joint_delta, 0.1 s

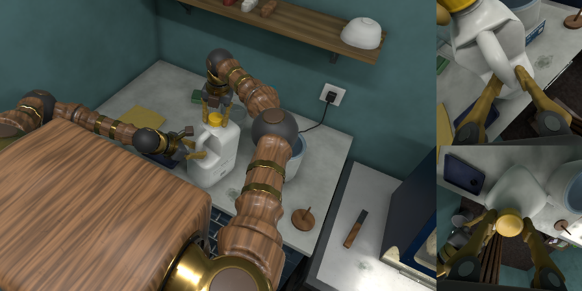R joints 95 -7 77 50 -78 -83 -137, 552 55 265, 0 -1 -100, 22 -97 1, 46. L joints 57 44 91 118 11 49 64, 487 73 165, 67 -43 -60, -54 -84 0, 23. Torso joints 614. Camera -82 -253 938, 60 27 -75, 48 -87 7

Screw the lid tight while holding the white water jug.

R500498500497500500496490 L500501500500502497501478
